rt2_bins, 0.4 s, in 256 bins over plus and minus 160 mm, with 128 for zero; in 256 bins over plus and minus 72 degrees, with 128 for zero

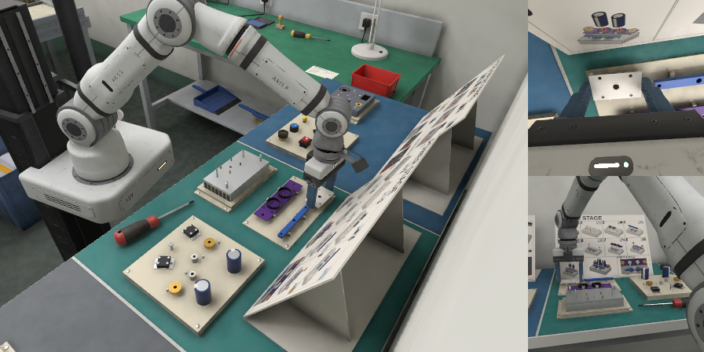R 668 89 26, 0 0 -100, -30 -95 0, 71. Camera 790 -610 671, -28 71 -65, 92 39 3

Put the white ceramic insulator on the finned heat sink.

0 126 128 152 128 128 128 102
